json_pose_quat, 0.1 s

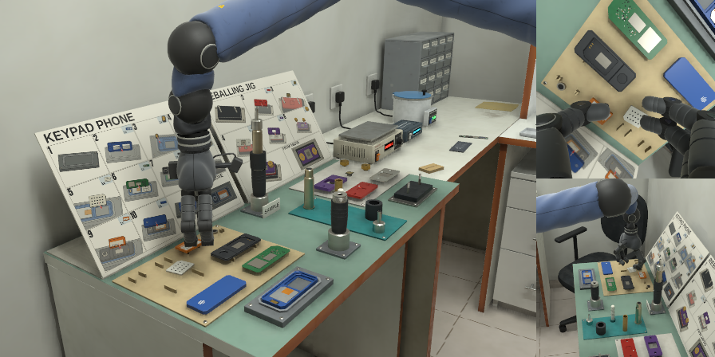R 785 -99 58, -1 0 -100, -48 88 0, 42, tips 0 -33 158, 15 32 160, -15 32 160. Camera 268 654 508, 41 -84 -35, -90 -43 -3
{"arm": {"position": [0.785, -0.099, 0.058], "rotation": [0.003, 0.246, -0.969, 0.001], "gripper": 0.042, "thumb": [0.000, -0.033, 0.158], "index": [0.015, 0.032, 0.160], "middle": [-0.015, 0.032, 0.160]}}

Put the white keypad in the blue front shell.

{"arm": {"position": [0.796, -0.079, 0.054], "rotation": [0.001, 0.108, -0.994, 0.005], "thumb": [0.000, -0.033, 0.159], "index": [0.015, 0.032, 0.161], "middle": [-0.015, 0.032, 0.161]}}
